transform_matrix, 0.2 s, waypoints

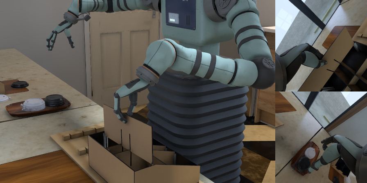R 442 -344 277, 0 0 -100, 100 0 0, 81, tips 13 -10 103, 18 89 104, 3 90 105. L 510 325 195, 7 5 -100, -98 19 -6, 0, tips 14 -34 104, 17 -45 105, 3 -42 105. Base. Camera 954 1116 556, -50 -81 -30, -85 52 0
right matrix: 0.000 1.000 -0.003 0.442 1.000 0.000 0.001 -0.344 0.001 -0.003 -1.000 0.277; gripper: 0.081; thumb: 0.013 -0.010 0.103; index: 0.018 0.089 0.104; middle: 0.003 0.090 0.105
left matrix: -0.182 -0.981 0.073 0.510 -0.981 0.186 0.050 0.325 -0.063 -0.063 -0.996 0.195; gripper: 0.000; thumb: 0.014 -0.034 0.104; index: 0.017 -0.045 0.105; middle: 0.003 -0.042 0.105
base: 0.000 0.000 0.000

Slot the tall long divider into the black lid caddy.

right matrix: 0.000 1.000 -0.002 0.442 1.000 0.000 0.001 -0.344 0.001 -0.002 -1.000 0.277
left matrix: -0.182 -0.981 0.071 0.510 -0.982 0.185 0.031 0.325 -0.044 -0.064 -0.997 0.190; thumb: 0.015 -0.051 0.097; index: 0.016 -0.035 0.100; middle: 0.004 -0.036 0.102
